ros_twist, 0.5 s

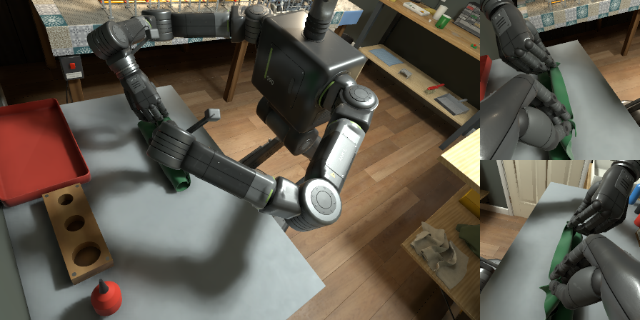R 445 -76 112, -47 4 -88, 9 100 0, 0, tips 16 37 123, 20 50 125, 4 45 125, -13 47 122, -28 49 109. L 451 61 112, -48 -4 -88, -7 100 -1, 0, tips 16 -36 123, 21 -50 125, 5 -45 124, -13 -47 122, -27 -49 110. Base. Camera 729 494 672, -52 -44 -73, -80 55 24

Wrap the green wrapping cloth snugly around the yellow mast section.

right_twist: {linear: {x: 0.106, y: -0.005, z: -0.076}, angular: {x: 0.01, y: 0.03, z: 0.00}}
right_gripper: {position: 0.000}
right_thumb: {thumb_x: 0.000, thumb_y: 0.000, thumb_z: 0.000}
right_index: {index_x: 0.000, index_y: 0.000, index_z: 0.000}
right_middle: {middle_x: 0.000, middle_y: 0.000, middle_z: 0.000}
right_ring: {ring_x: 0.000, ring_y: 0.000, ring_z: 0.000}
right_little: {little_x: 0.000, little_y: 0.000, little_z: 0.000}
left_twist: {linear: {x: 0.106, y: -0.005, z: -0.075}, angular: {x: 0.00, y: 0.03, z: 0.00}}
left_gripper: {position: 0.000}
left_thumb: {thumb_x: 0.000, thumb_y: 0.000, thumb_z: 0.000}
left_index: {index_x: 0.000, index_y: 0.000, index_z: 0.000}
left_middle: {middle_x: 0.000, middle_y: 0.000, middle_z: 0.000}
left_ring: {ring_x: 0.000, ring_y: 0.000, ring_z: 0.000}
left_little: {little_x: 0.000, little_y: 0.000, little_z: 0.000}
cmd_vel: {linear: {x: 0.000, y: 0.000}, angular: {z: 0.000}}
